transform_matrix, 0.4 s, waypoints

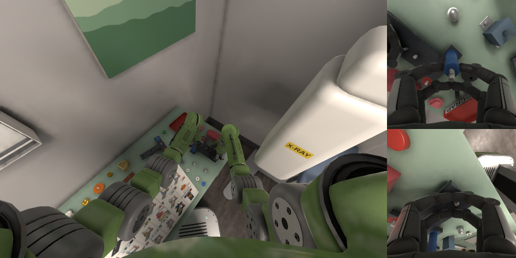R 464 -195 817, -7 22 -97, -100 -6 6, 0, tips 18 -4 127, 18 6 128, -18 6 129, -18 -5 130. L 535 -62 867, 0 0 -100, 7 100 0, 19, tips 18 17 130, 18 -18 130, -18 -6 126, -18 7 126. Base. Head -7 56. Camera 102 -8 1683, 56 -7 -83, -12 -99 0
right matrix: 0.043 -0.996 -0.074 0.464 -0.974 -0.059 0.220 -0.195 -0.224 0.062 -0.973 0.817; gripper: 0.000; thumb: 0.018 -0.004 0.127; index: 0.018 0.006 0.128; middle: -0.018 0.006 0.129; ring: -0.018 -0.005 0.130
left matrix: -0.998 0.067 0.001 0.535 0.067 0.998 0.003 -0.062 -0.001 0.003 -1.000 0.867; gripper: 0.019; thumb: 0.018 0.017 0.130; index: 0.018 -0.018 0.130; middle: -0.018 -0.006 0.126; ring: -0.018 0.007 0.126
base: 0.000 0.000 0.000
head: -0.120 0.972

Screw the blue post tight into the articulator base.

right matrix: 0.040 -0.995 -0.089 0.459 -0.969 -0.060 0.238 -0.194 -0.242 0.077 -0.967 0.806; thumb: 0.018 0.001 0.125; index: 0.018 -0.006 0.123; middle: -0.018 -0.006 0.122; ring: -0.018 0.006 0.123
left matrix: -0.533 0.846 0.002 0.528 0.846 0.533 0.001 -0.075 -0.001 0.002 -1.000 0.866; gripper: 0.004; thumb: 0.018 0.012 0.127; index: 0.018 -0.007 0.126; middle: -0.018 -0.007 0.127; ring: -0.018 0.008 0.127
